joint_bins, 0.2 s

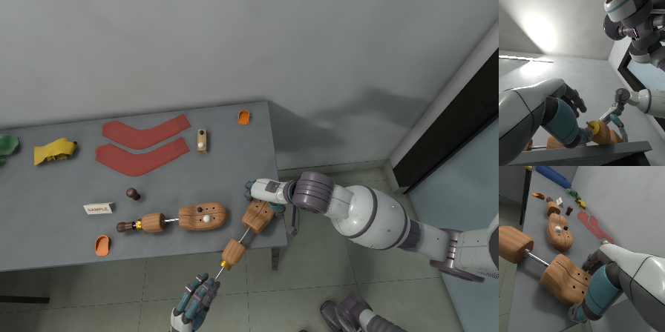R joints 17 18 -23 132 3 -79 16, 509 -75 28, 7 2 -100, 96 26 7, 77, tips 22 7 153, 30 105 155, 6 104 155. L joints 11 37 -19 86 -8 80 61, 441 205 30, 24 -97 -1, -19 -4 -98, 38, tips 25 -29 153, 33 -89 155, 8 -86 154. Torso joints 480. Base. Camera 282 110 813, 41 -27 -87, -67 -74 -8

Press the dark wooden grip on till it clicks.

129 128 129 127 131 126 127 133 128 128 128 128 128 128 128 128 128 135 146 130 126 123 125 136 107 127 130 128 128 127 128 128 127 128 128 128 128 128
